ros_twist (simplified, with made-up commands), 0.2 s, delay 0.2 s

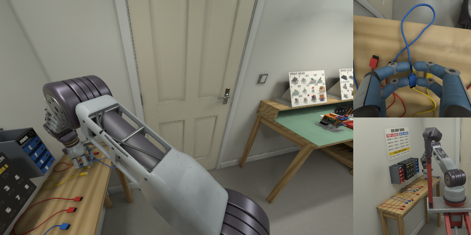R 936 199 852, -3 -12 -99, -95 31 -1, 6, tips 18 -12 130, 18 11 130, -18 14 131, -18 -14 131. Base. Camera 276 131 1414, 65 -56 -51, -65 -76 0

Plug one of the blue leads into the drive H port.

twist: {linear: {x: -0.176, y: 0.016, z: -0.029}, angular: {x: 0.03, y: 0.00, z: -0.38}}
gripper: {position: 0.007}
thumb: {thumb_x: 0.000, thumb_y: 0.000, thumb_z: 0.000}
index: {index_x: 0.000, index_y: 0.000, index_z: 0.000}
middle: {middle_x: 0.000, middle_y: 0.000, middle_z: 0.000}
ring: {ring_x: 0.000, ring_y: 0.000, ring_z: 0.000}
cmd_vel: {linear: {x: 0.000, y: 0.000}, angular: {z: 0.00}}
